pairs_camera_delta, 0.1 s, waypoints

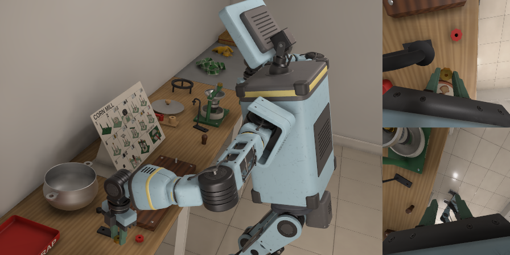R 268 -124 2088, -10 88 47, 97 -1 24, 42. L -230 347 1340, -10 88 47, 74 38 -55, 29. Base. Camera 1020, 10 -88 -47

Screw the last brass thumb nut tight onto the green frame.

R: position x=+0 y=+0 z=+0 | L: position x=+11 y=-83 z=-41 rotation rx=+0.0 ry=+0.6 rz=+0.7 grip=-29 | base forward=+0 left=+0 turn_left=+0.0
